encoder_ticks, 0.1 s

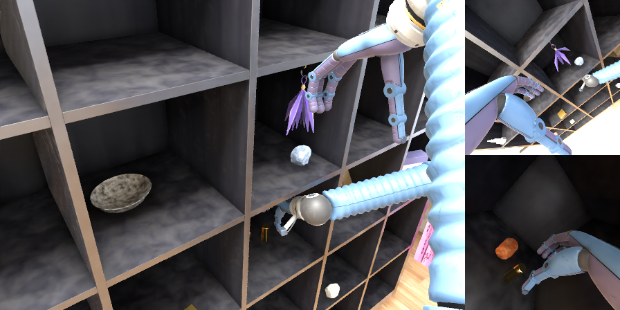R joints 108 -1 -109 64 -136 64 -93, 990 191 111, 38 -8 -92, 92 -4 38, 67, tips 15 0 143, 23 82 142, 6 82 142, -10 84 137. L joints 153 54 -93 89 100 -100 36, 618 393 678, 0 0 -100, -100 0 0, 116, tips 15 27 139, 23 -111 142, 6 -111 142, -10 -112 137. Torso joints 220. Camera 329 844 914, 69 -51 -52, -59 -81 1
3275,2036,809,2777,497,2778,987,67,15,0,143,23,82,142,6,82,142,-10,84,137,3791,2665,986,3065,3181,908,2454,116,15,27,139,23,-111,142,6,-111,142,-10,-112,137,220

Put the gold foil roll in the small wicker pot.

3258,2034,826,2766,480,2782,976,66,15,0,142,23,82,142,6,82,142,-10,83,137,3791,2665,986,3064,3181,908,2453,116,15,27,139,23,-111,142,6,-111,142,-10,-112,137,219
